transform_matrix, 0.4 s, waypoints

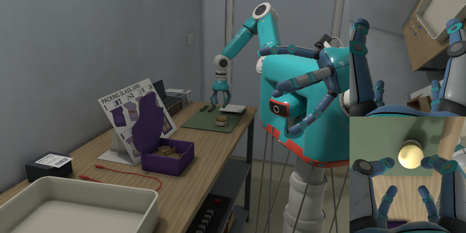R 166 -554 124, 2 0 -100, -22 98 -1, 55, tips 0 -34 123, 34 0 123, 0 34 123, -34 0 123. L 366 432 448, 89 -27 -37, -39 -86 -32, 126, tips 0 73 123, 73 0 123, 0 -73 123, -73 0 123. Base. Camera 629 925 584, -14 -94 -32, -99 16 -3
right matrix: -0.975 -0.221 0.016 0.166 -0.221 0.975 -0.003 -0.554 -0.015 -0.006 -1.000 0.124; gripper: 0.055; thumb: 0.000 -0.034 0.123; index: 0.034 0.000 0.123; middle: 0.000 0.034 0.123; ring: -0.034 0.000 0.123
left matrix: 0.231 -0.390 0.891 0.366 -0.429 -0.863 -0.267 0.432 0.873 -0.321 -0.367 0.448; gripper: 0.126; thumb: 0.000 0.073 0.123; index: 0.073 0.000 0.123; middle: 0.000 -0.073 0.123; ring: -0.073 0.000 0.123
base: 0.000 0.000 0.000

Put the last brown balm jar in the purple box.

right matrix: -0.975 -0.222 0.012 0.162 -0.222 0.975 -0.004 -0.556 -0.010 -0.006 -1.000 0.125
left matrix: 0.231 -0.390 0.891 0.367 -0.429 -0.863 -0.266 0.432 0.873 -0.321 -0.367 0.448
